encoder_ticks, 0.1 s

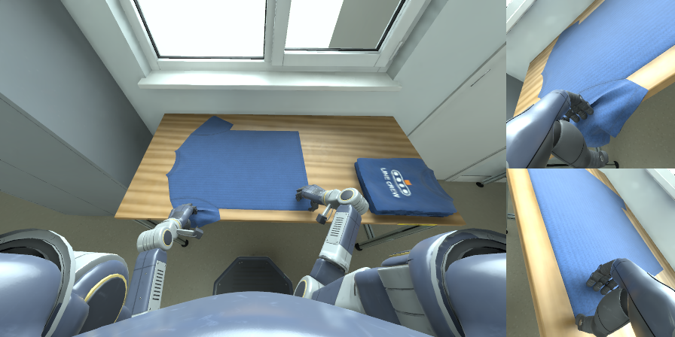R joints 84 -9 -52 97 28 -80 -74, 389 -228 816, 0 0 -100, 77 64 0, 47, tips 15 16 124, 21 78 125, 4 78 125, -12 78 122, -27 80 109. L joints -3 -33 15 113 17 -45 -15, 311 253 815, 1 0 -100, -100 0 -1, 63, tips 15 -8 125, 21 -86 126, 4 -85 125, -12 -87 122, -28 -89 109. Torso joints 670. Base. Head 0 56. Camera 101 0 1519, 56 0 -83, 0 -100 0
3002,1943,1452,3151,2371,1138,1201,47,15,16,124,21,78,125,4,78,125,-12,78,122,-27,80,109,2010,1675,2220,3333,2245,1540,1876,63,15,-8,125,21,-86,126,4,-85,125,-12,-87,122,-28,-89,109,670,0,0,2048,2048,2685

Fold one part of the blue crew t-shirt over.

3001,1945,1449,3148,2370,1139,1204,47,16,16,124,21,78,126,4,79,125,-12,78,122,-27,80,109,2008,1701,2221,3322,2236,1521,1881,65,15,-7,125,21,-86,126,4,-88,126,-12,-87,122,-27,-90,109,670,0,0,2048,2048,2684
